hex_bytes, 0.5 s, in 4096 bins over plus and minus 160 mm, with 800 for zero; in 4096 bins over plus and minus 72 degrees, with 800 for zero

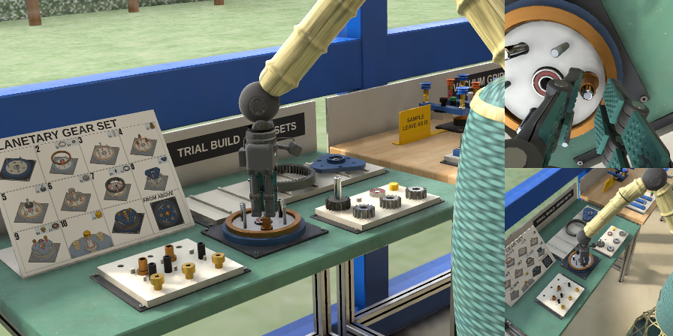R -3 530 1512, -1 100 0, -19 0 -98, 25. Camera 615, -2 28 96, 100 6 0

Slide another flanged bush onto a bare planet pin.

4ABAD663A800800800AE8
